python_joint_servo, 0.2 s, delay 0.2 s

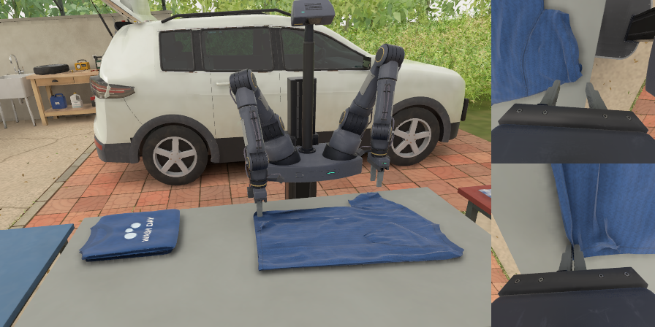R joints 12 36 -7 112 -32 30 -80, 409 -306 31, 0 0 -100, 100 1 0, 4. L joints -12 23 -16 135 -33 26 -62, 311 216 78, 0 0 -100, -100 -1 0, 50. Torso joints 529. Base. Camera 1630 -439 747, -92 7 -38, 9 99 -5
right.servo_j([0.203, 0.620, -0.118, 1.960, -0.558, 0.524, -1.395])
right.gripper.move(0.004)
left.servo_j([-0.216, 0.403, -0.277, 2.351, -0.572, 0.453, -1.081])
left.gripper.move(0.050)
torso.move(0.529)
base.move(0.000, 0.000, 0.000)

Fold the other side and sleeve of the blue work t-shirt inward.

right.servo_j([0.203, 0.620, -0.118, 1.959, -0.558, 0.524, -1.394])
right.gripper.move(0.000)
left.servo_j([-0.234, 0.412, -0.282, 2.350, -0.565, 0.449, -1.046])
